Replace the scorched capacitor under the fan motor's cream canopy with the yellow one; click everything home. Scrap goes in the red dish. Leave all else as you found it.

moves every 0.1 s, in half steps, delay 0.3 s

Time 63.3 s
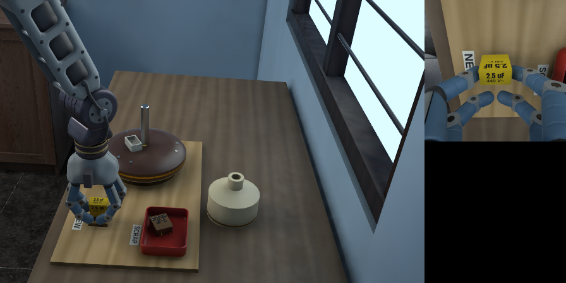C532 R456668439500600501600500501031t519477647i518524646m482510643r482490642e423524405

R500484500t499518493i500474490m500489495r500510495
R500468502500502500500t499529487i500460480m500475486r500524486
R501442508500510500500t500533483i500454473m500472481r500528482
R502426522500524500500t500535482i500453472m500473482r500527483
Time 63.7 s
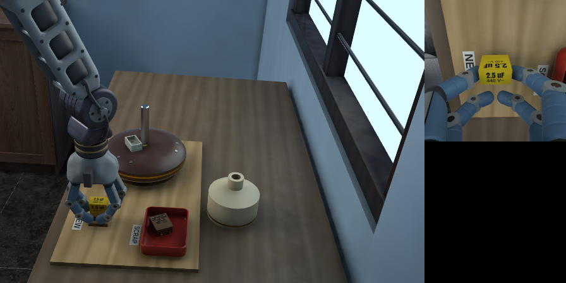C532 R456668439500600500600500501031t519477647i518524646m482509643r482491642e423524405

R502424550500544500500
R503438581500562500500i500452472
R505460603500572500500
R505476613500574500500
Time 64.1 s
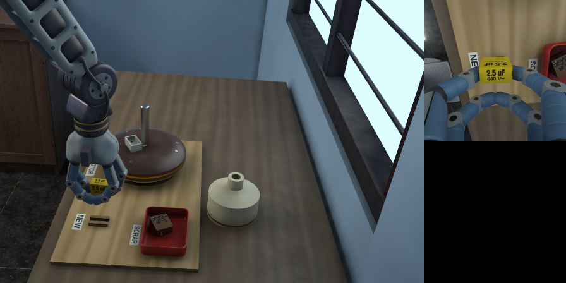C532 R456654444500600501599500485029t518479646i518524646m482505641r482495640e416518400

R505490617500576500500
R505490617502574500500
R506490608502564500500
R506490598502552500500
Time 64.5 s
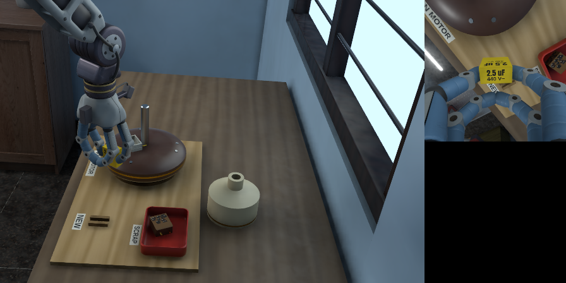C532 R457648466500600499579500438029t518479646i518524646m482505641r482495640e415523409

R504494574502530500500
R502496548502512500500
R502498522
hold
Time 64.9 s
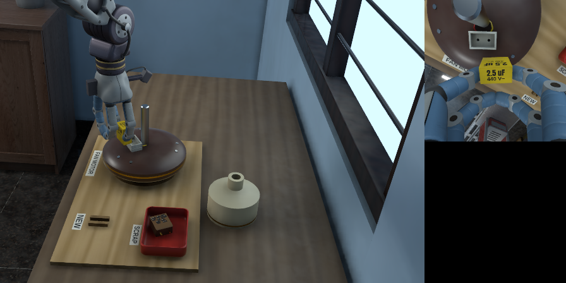C532 R458646484500600500552500415029t518479646i518524646m482505641r482495640e417528418

hold
hold
R509504507500502502500
R518508511
R520516511498502502500
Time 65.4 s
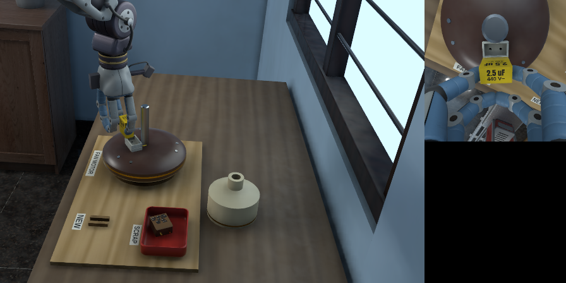C532 R458646489500600500551500414029t518479646i518524646m482505641r482495640e417531421

R513518508
R507520505
R502514502
R500512500
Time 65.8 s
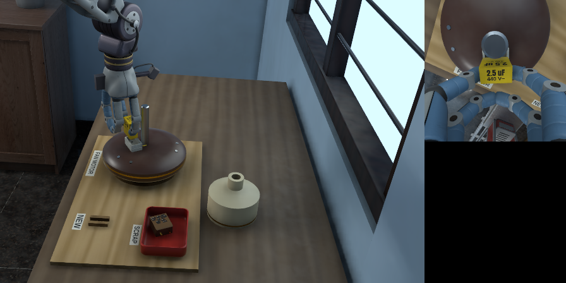C532 R461647490499600500550500413029t518479646i518524646m482505641r482495640e419533423

R500514500
R500514500
R500512500
R500510500
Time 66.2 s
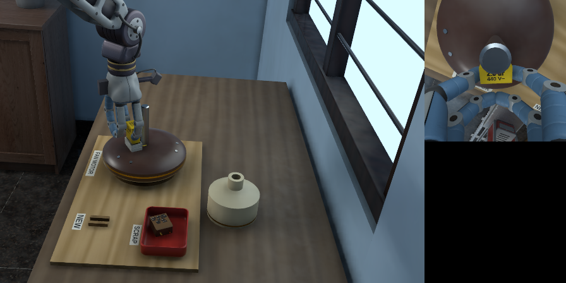C532 R461651491499600500550500413029t518479646i518524646m482505641r482495640e420535425

hold
hold
R500514498
R500520498t501533483i499452472
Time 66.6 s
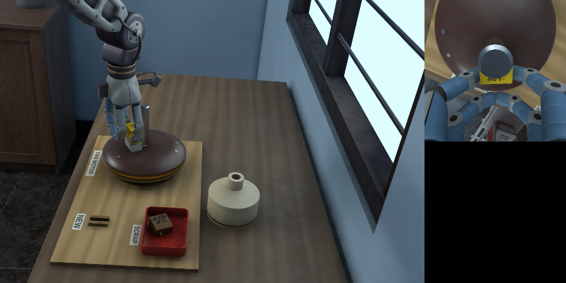C532 R462652491500600500549500413029t518479646i518524646m482505641r482495640e421536425

R500524500i499452472
R500528500i499452472
R500532498
R500530498
R500530498
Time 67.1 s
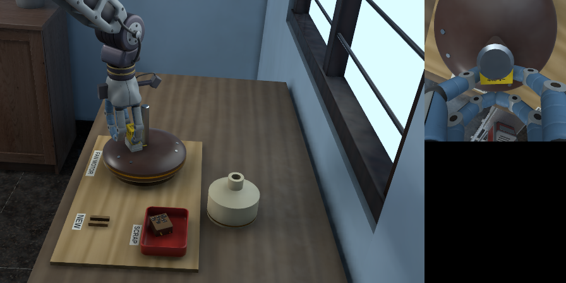C532 R462653491500600500550500413028t519479646i518524646m482505641r482495640e421536426

R500528498
R500520498
R500510498
R500502498
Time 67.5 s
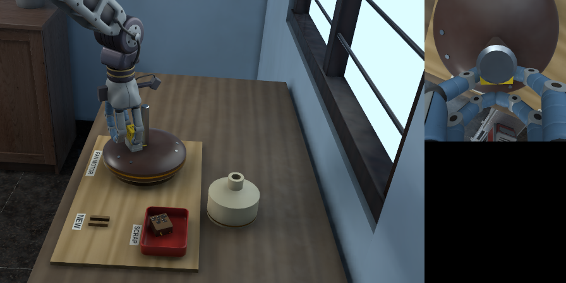C532 R462654491501600501550500413028t519480645i518524645m482505641r482495640e421536426

R500494498
R500494498
hold
hold
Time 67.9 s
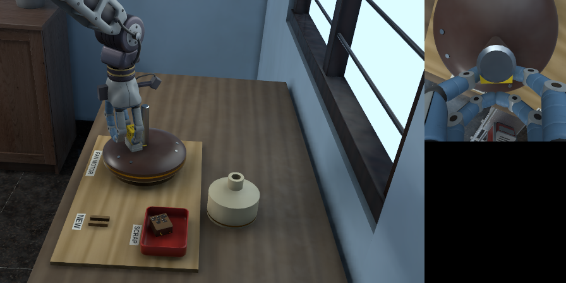C532 R462653491500600500550500413029t519479646i518524646m482505641r482495640e421536426

R500498500t500518493i500473490m500485492r500514492
R500500500t499500500i500499500m500499500r500501500
Rt500499500i500500501m500501500r500499500
Ri500501500
Rt500500499m500500499
R500498500r500500499
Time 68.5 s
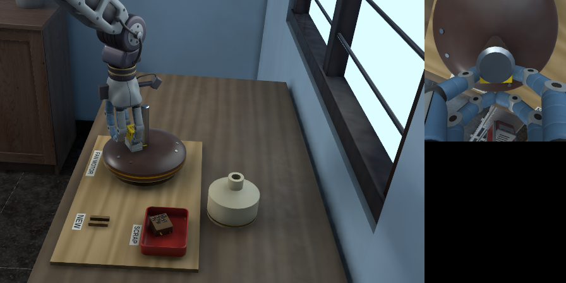C532 R462653491499600500550500413033t519477646i518526647m482507642r482494641e421536426

R500482500t500496500i500504500m500504501r500495501
R500460500t500491501i500509500m500516504r500484504
R500428500t500487501i500512500m500523505r500477505
R502408498t500488500i500512500m500524504r500476504
R513408494t500489500i500511500m500520502r500480502
R528428487t500490500i500511500m500517501r500483501
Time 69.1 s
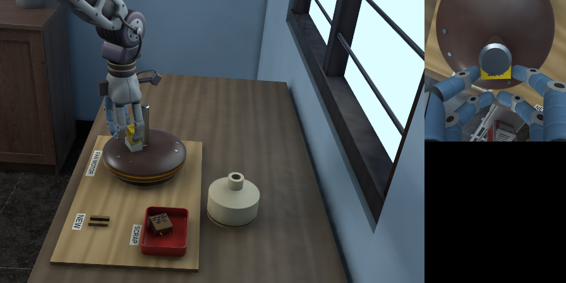C532 R462650491499600500550500413041t519472646i518530647m482512643r482488642e420535424

R558458472t500489500i500512500m500515500r500486500
R584480459t500489500i500512500m500513500r500487500
R604498452t500489500i500512500m500512500r500487500
R607500452500500498500t500489500i500512500m500512500r500488500
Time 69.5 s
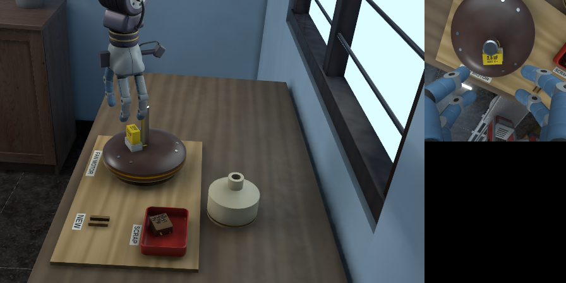C532 R465631489499600500550500413073t519456647i518545647m482540647r482460647e419529417

R609502449t500489500i500511500m500512500r500488500
R609504447t500489500i500511500m500512500r500488500
R607508450t500490500i500511500m500512500r500488500
R605518450i500507500
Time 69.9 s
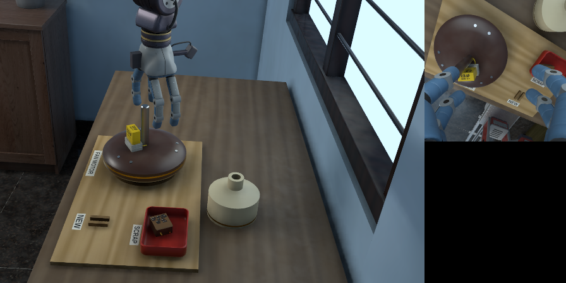C532 R483630481499600500550500413098t519444647i518558647m482554647r482446647e427531415

R602536453t499498500i500502500
R596552456i500498500
R581564462i500497500
R566568469
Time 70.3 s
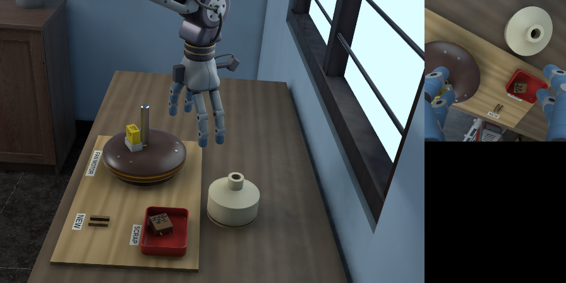C532 R505632471499600500550500413125t519431647i518572647m482568647r482432647e438538413

R545556478
R530538487
R513516496
hold
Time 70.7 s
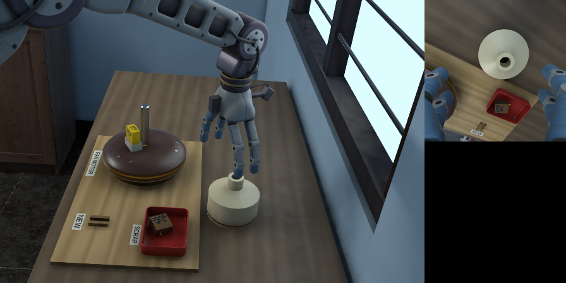C532 R522644463499600500550500413122t518431647i518569647m482570647r482431647e450548412

R500500500
hold
hold
R498516500
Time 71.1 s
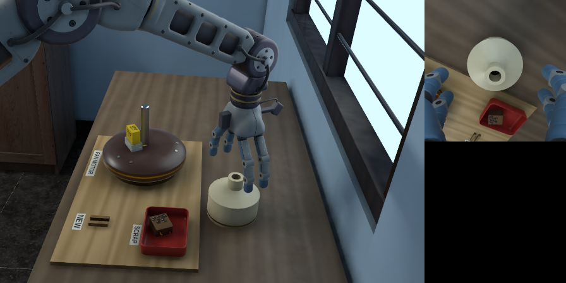C532 R526649462500600500550500413122t518431647i518569647m482570647r482431647e454552412

R498534500
R500558502
R500568502
R500572502
R500562500
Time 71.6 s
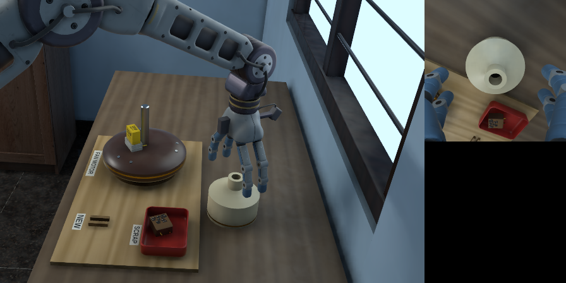C532 R526655462500600500550500413122t518431647i518569647m482570647r482431647e455554413

R500548500
R500534498
R500516500
R500506500
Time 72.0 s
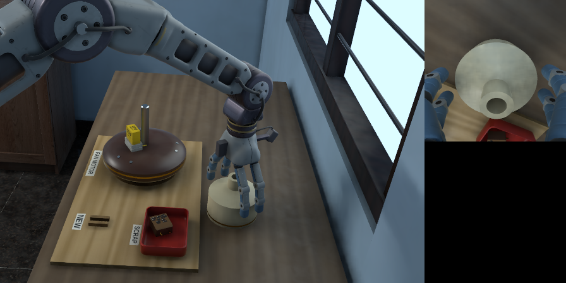C532 R526668462500600500550500413122t518431647i518569647m482570647r482431647e458560415

hold
hold
Rt500503500i500497500m500498500r500503500
Rt500506500i500494500m500494500r500507500
Rt500509500i500491500m500491500r500510500
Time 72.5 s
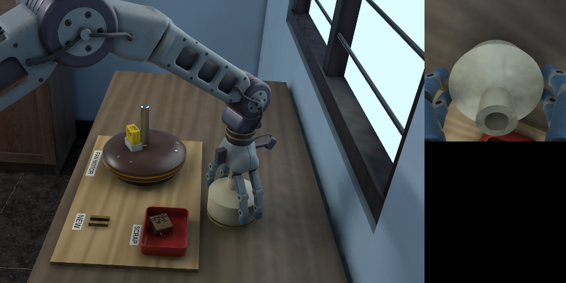C532 R526670462500600500550500413121t518431647i518568647m482569647r482431647e458561415

Rt500510500i500490500m500490500r500511500
Rt500508500i500490500m500490500r500511500
Rt500504500i500495500m500490499r500511500
Rt500509502i500478501m500479501r500522501
Rt500527501i500454496m500455497r500545496
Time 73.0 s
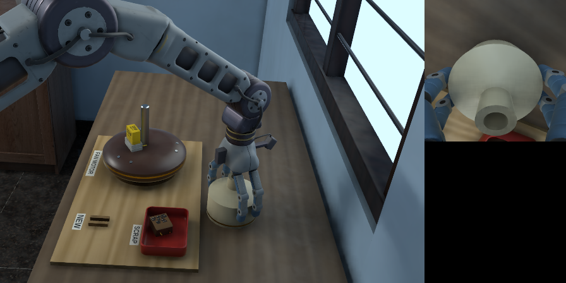C532 R526670462500600500550500413102t518441647i518560647m482560647r482441647e458561415

Rt500542497i500436486m500437487r500564485
hold
R500490500m500439487
R500474500
R498444502
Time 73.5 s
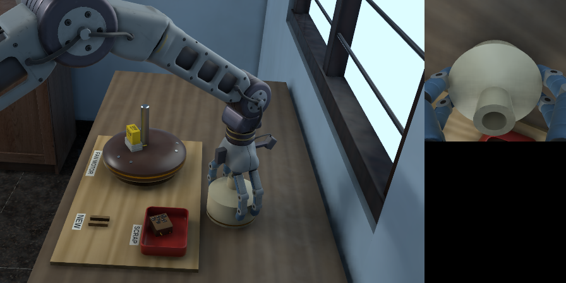C532 R526670462500600500550500413098t518442647i518557647m482556647r482443646e458561415

R493414505
R480394513
R465390522
R449398535
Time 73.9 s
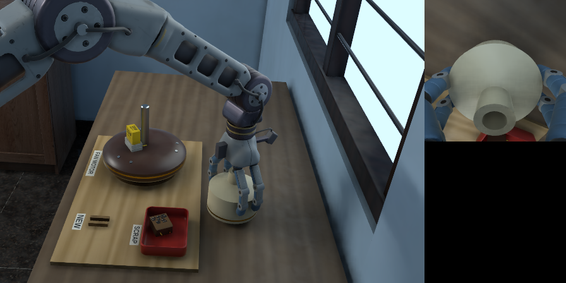C532 R526662462500600500550500413098t518442647i518557647m482557647r482443647e456556414

R438404543
R431412548
R427418551
R420430554
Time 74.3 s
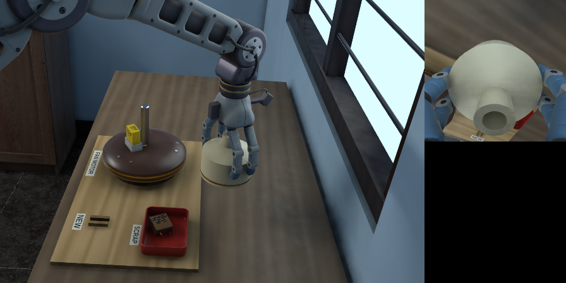C532 R519643466500600500550500413098t518442647i518557647m482557647r482443647e449547413

R413444559
R405462565
R404480567
R403490565
